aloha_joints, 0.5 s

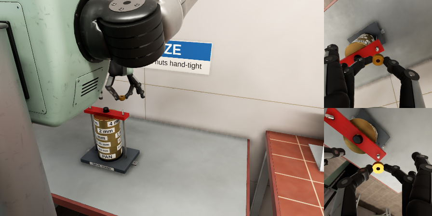R joints 114 16 -108 127 -67 12 -115, 368 -29 320, -1 2 -100, 71 -71 -2, 19, tips 0 -19 145, 23 77 145, 0 18 146, -23 77 145. L joints 114 32 -110 135 -72 9 67, 370 129 317, 1 2 -100, 56 83 2, 19, tips 0 19 144, 23 -87 141, 0 -17 146, -23 -78 145. Torso joints 861. Base. Camera -329 -433 650, 85 29 -43, 33 -94 1
[1.997, 0.556, -1.924, 2.362, -1.252, 0.159, 1.172, 0.15, 0.000, 0.019, 0.144, 0.023, -0.087, 0.141, 0.000, -0.017, 0.146, -0.023, -0.078, 0.145, 1.993, 0.279, -1.878, 2.208, -1.165, 0.217, -2.012, 0.15, 0.000, -0.019, 0.145, 0.023, 0.077, 0.145, 0.000, 0.018, 0.146, -0.023, 0.077, 0.145, 0.861, 0.000, 0.000, 0.000]

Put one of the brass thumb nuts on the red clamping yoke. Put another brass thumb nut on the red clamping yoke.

[1.936, 0.538, -1.955, 2.339, -1.236, 0.088, 1.159, 0.03, 0.000, 0.008, 0.140, 0.023, -0.087, 0.141, 0.000, 0.000, 0.140, -0.023, -0.078, 0.145, 1.940, 0.260, -1.916, 2.189, -1.149, 0.154, -2.023, 0.04, 0.000, -0.007, 0.140, 0.023, 0.077, 0.145, 0.000, 0.001, 0.140, -0.023, 0.077, 0.145, 0.861, 0.000, 0.000, 0.000]
